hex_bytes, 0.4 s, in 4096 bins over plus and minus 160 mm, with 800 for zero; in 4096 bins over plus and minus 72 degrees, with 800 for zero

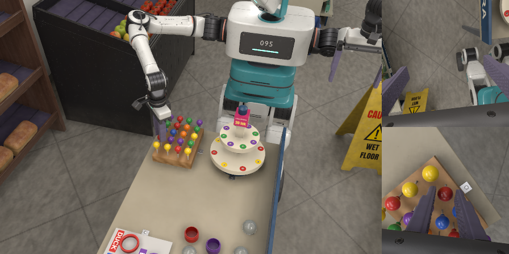R -121 967 986, 0 100 0, -47 0 88, 33. L 530 674 942, 0 100 0, -97 0 25, 128. Base. Camera 1027, 0 68 73, 100 0 0

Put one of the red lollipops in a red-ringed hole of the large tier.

8028018547FC7FE7FED6D800800800800800800000800800800
